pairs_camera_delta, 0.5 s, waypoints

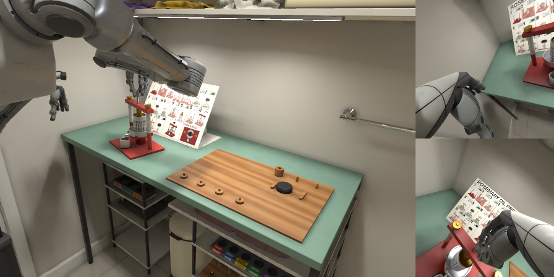R -295 -193 1154, -4 92 38, 52 -31 80, 19, tips 16 33 134, 26 69 135, 7 67 134, -11 47 60. L -581 -101 1073, -3 92 38, 17 38 -91, 104, tips 9 10 133, 25 -112 135, 6 -113 135, -11 -113 131. Base. Camera 1370, 3 -92 -38

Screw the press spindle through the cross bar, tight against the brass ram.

R: position x=-2 y=-2 z=+1 rotation rx=+0.3 ry=-15.0 rz=-6.3 grip=+2 thumb thumb_x=+0 thumb_y=-1 thumb_z=+0 index index_x=+0 index_y=+1 index_z=+0 middle middle_x=+0 middle_y=+1 middle_z=+0 ring ring_x=+0 ring_y=+0 ring_z=+0 | L: position x=+0 y=+0 z=+0 | base forward=+0 left=+0 turn_left=+0.0
